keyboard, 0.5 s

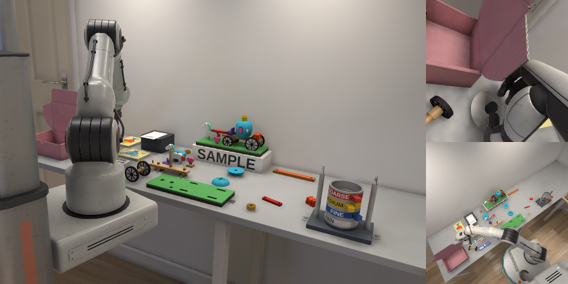R -475 498 1563, 0 100 1, -56 0 83, 25, tips 23 34 155, 23 99 157, 9 62 105, -14 57 94, -30 56 85. Base. Camera 532, 1 28 96, 100 -5 0

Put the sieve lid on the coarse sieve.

> d2 f18 s2 x19 thumb 1 14 0 index 3 -13 0
